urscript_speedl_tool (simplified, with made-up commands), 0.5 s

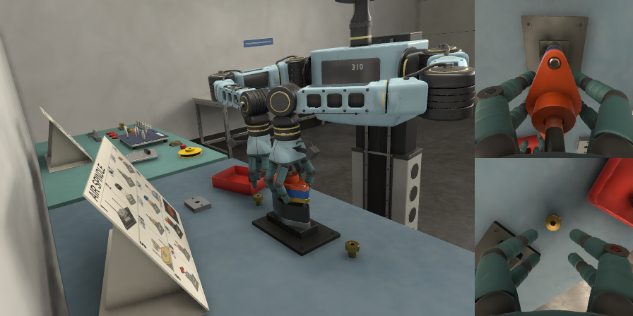R 36 355 905, 0 100 0, 23 0 97, 39, tips 19 -28 131, 19 28 131, -19 28 131, -19 -28 131. L 94 332 747, 0 100 0, -85 0 -53, 42, tips 18 29 131, 19 -29 131, -19 -30 131, -19 29 131. Base. Camera 1297, -3 30 95, 99 11 0

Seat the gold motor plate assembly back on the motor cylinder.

right: speedl(in_tool([0.000, 0.000, 0.000, 0.00, 0.00, 0.00]), a=5)
right: rq_move(165)
right: set_thumb([0.000, 0.000, 0.000])
right: set_index([0.000, 0.000, 0.000])
right: set_middle([0.000, 0.000, 0.000])
right: set_ring([0.000, 0.000, 0.000])
left: speedl(in_tool([-0.007, 0.003, 0.000, 0.00, 0.00, 0.00]), a=5)
left: rq_move(194)
left: set_thumb([0.000, 0.000, 0.000])
left: set_index([0.000, 0.000, 0.000])
left: set_middle([0.000, 0.000, 0.000])
left: set_ring([0.000, 0.000, 0.000])
set_base([0.000, 0.000, 0.000])
